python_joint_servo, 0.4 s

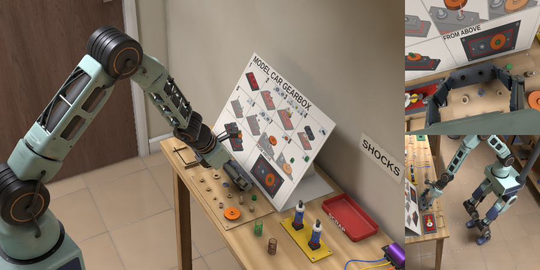R joints 2 43 3 109 59 -11 132, 643 -41 22, 54 -14 -83, -25 -97 0, 111. Torso joints 361. Base. Camera -190 -873 1104, 50 60 -62, 76 -65 -1
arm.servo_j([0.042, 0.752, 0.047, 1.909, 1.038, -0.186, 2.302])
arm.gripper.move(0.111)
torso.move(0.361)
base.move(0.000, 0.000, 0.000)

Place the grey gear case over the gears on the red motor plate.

arm.servo_j([-0.343, 0.710, -0.355, 1.905, 1.333, 0.019, 2.204])
arm.gripper.move(0.103)
